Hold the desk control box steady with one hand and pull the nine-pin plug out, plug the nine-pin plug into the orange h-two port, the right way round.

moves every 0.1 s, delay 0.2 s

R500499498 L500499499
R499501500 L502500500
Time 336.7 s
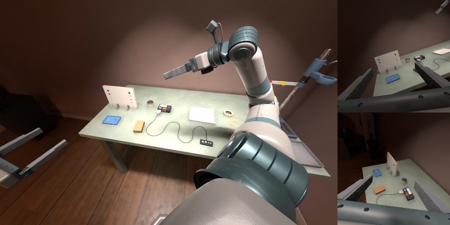C541 R509549377431550552562505578128e611578349 L381595322533507594593514467128e385636192

R498504503 L506501503499500500496
R497508507 L512502506
R496513511500501500500 L517503510498500500495
R494518515500502500500 L523505515497500500500
R493523519499502499500 L528506519496500500496
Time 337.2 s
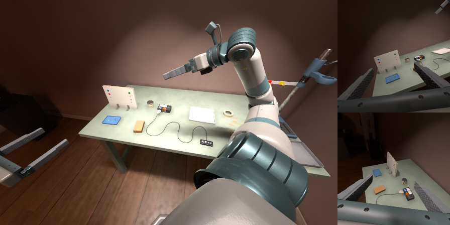C541 R508550378430550552562505578128e611580349 L382595323533508594593514467124e386636192

R492526522499503499500 L531507521496500500500
R491527524498504499500 L533508522495500501496
R491528524498504499500 L534508522495500501500
R491528524498505499500 L535509523495500501495
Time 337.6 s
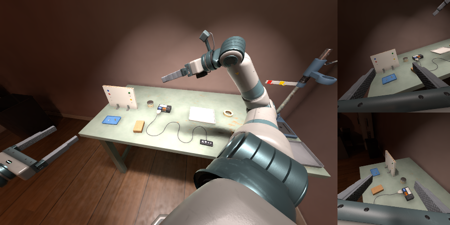C541 R506556383432550553563505577128e610584348 L389597328533511594593512466115e387637197

R492529524498505499500 L535509523495500500500
R492529524498506499500 L535509523495500500496
R492529524497507499500 L534508523495500500500e517506530
R492529524497507499500 L534509522495500500496
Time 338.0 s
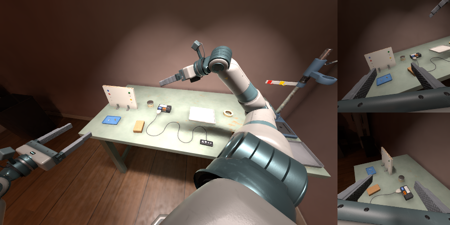C541 R503566392435553555567506574128e610587347 L401600336532517593593511466106e390638204

R493528524497508499500e500492503 L534509522495500500500
R493528524496508498500e499488506 L534509522495499501496
R493529524496509498500e497486508 L534509523495499501500
R493529524496510498500 L535509523495500501495
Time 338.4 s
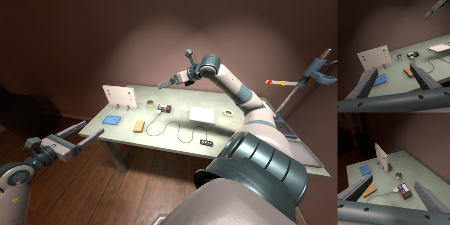C541 R501574399439555557572508569128e609587348 L410603343532521592593509465098e395639213

R493530524496510498500 L534509523495500500500
R493530523495510498500 L534509523495500500496
R494530523494511498500 L534510523495500500500
R494530523494512498500 L534511523496500500496
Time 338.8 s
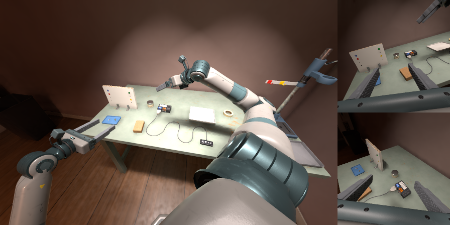C541 R498585408447560560579510560128e608583351 L422607351532527591593508465089e401640223

R494530523494513497500 L534511523495500501500
R494531522494513497500 L534511522495500501495
R494530521494513497500 L533511522495500500500
R494531521493514497500 L533512522495500500496
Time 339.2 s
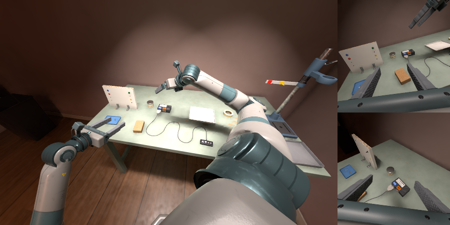C541 R496595416456565562586511549128e600586355 L433610359532532589593506465081e408640231

R495531521493515497500 L533512523495499500500
R495532521493515496500 L533512523496499501500
R496532520493516496500 L533513523496499501500
R496532519492516496500 L532514522495500500500
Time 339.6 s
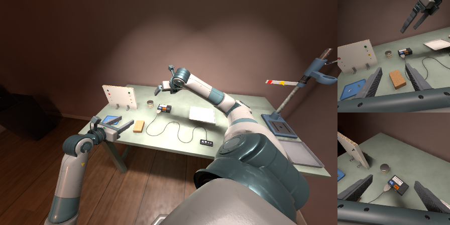C541 R495604422466570562592511537128e589594358 L442614365532536588593505464072e414639239

R497532518492517496500 L532515522495500500500e527494523
R497533517491518496500e461510509 L531516522495500500497
R497534516491519496500e464503510 L531518523495500501497
R498535515491519496500e466497511 L530520522495500501500e512489520
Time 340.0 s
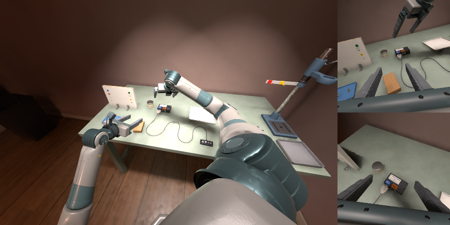C541 R493616430481578560598510518128e577600361 L453619374531541586593503465072e422638246

R499534514491519496500e469494511 L527521521496500500500e500485519
R500533512491518496500e471492511 L524522519496500500500e492483517
R501529509492517496500e474491510 L519522517496500500500e494485515
R501524505493515497500e479489509 L514520513e500489512
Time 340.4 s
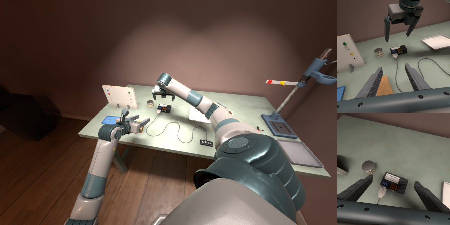C540 R490627440497584554600506496128e564599369 L460625387531546583593502464069e425635258

R503518503495512497500e485490508 L510517509497500500500e504494509
R502513501497508498500e490491506 L506512505e504497506
R501508500498505499500e493494504 L503507502
L501503501
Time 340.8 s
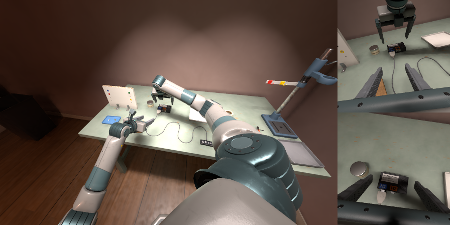C540 R491636443509588546598501479128e557596372 L466632392531549581593500464069e424632261

hold
hold
hold
hold
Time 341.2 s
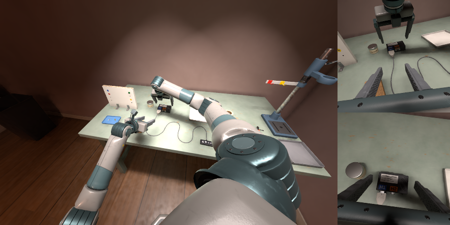C540 R491638444512589544597500474128e556594373 L466634393531550581593500464069e425631262

hold
R500497498 L500498498
R500497497 L500497497
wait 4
R501502500
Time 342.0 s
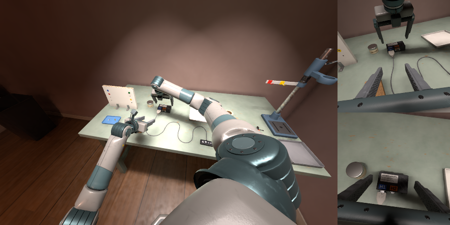C540 R491638443512589544597500474128e556594373 L466633393531550581593500464069e424631262

R501507501
R502513503
R502519505
R502523507
R502525507
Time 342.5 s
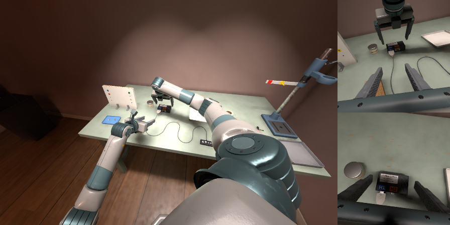C540 R491640444512589544597500474128e556595373 L466633393531550581593500464069e424631262

R502523507
R502519505
R502514503
R501509502
